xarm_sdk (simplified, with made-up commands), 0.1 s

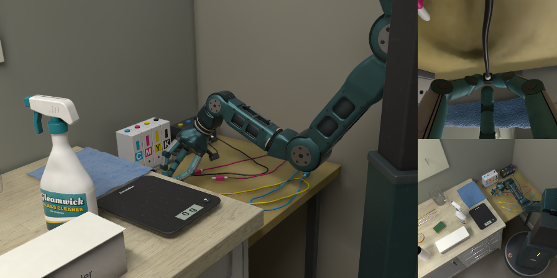R 351 482 41, -37 63 -68, -91 -8 41, 9, tips 0 -14 152, 13 8 152, -8 5 150. Base. Camera -862 482 607, 93 -9 -36, -11 -99 -3
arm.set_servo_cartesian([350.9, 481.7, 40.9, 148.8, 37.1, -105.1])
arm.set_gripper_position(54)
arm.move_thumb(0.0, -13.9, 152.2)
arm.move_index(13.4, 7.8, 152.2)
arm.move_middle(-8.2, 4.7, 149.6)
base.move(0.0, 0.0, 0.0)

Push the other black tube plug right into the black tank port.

arm.set_servo_cartesian([364.3, 480.7, 47.4, 147.5, 33.4, -116.2])
arm.set_gripper_position(0)
arm.move_thumb(0.0, -10.4, 150.3)
arm.move_index(8.4, 4.4, 149.6)
arm.move_middle(-8.7, 4.7, 149.8)
